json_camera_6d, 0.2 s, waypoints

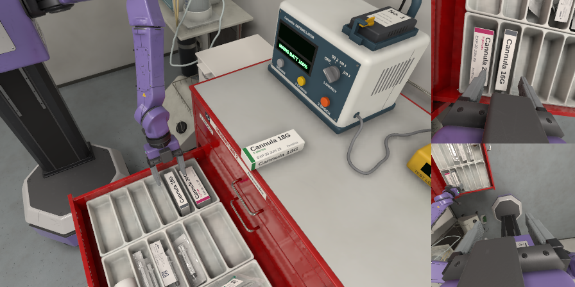R -513 -167 481, 2 65 76, -89 36 -29, 94. L -140 98 925, 16 83 54, -89 35 -28, 72. Camera 1436, -2 -65 -76
{"right": {"position": [-0.513, -0.167, 0.481], "rotation": [0.463, 0.671, -0.579, -0.886, 0.363, -0.288], "gripper": 0.094}, "left": {"position": [-0.140, 0.098, 0.925], "rotation": [0.426, 0.432, -0.795, -0.891, 0.354, -0.285], "gripper": 0.072}}

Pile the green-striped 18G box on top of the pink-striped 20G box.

{"right": {"position": [-0.514, -0.167, 0.481], "rotation": [0.463, 0.671, -0.579, -0.886, 0.363, -0.287], "gripper": 0.094}, "left": {"position": [-0.122, 0.062, 0.835], "rotation": [0.600, 0.249, -0.761, -0.729, 0.561, -0.392], "gripper": 0.072}}
